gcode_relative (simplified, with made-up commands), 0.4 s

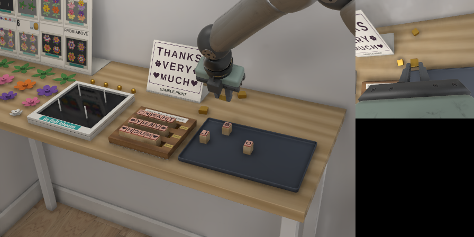R 604 -267 82, 9 -47 -88, -100 -2 -9, 21. Base. Camera 205 720 705, 40 -74 -55, -89 -45 -4

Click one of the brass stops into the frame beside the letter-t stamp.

G91 G1 X8.2 Y14.9 Z0.3 A10.8 B0.1 C-12.0 S10.9
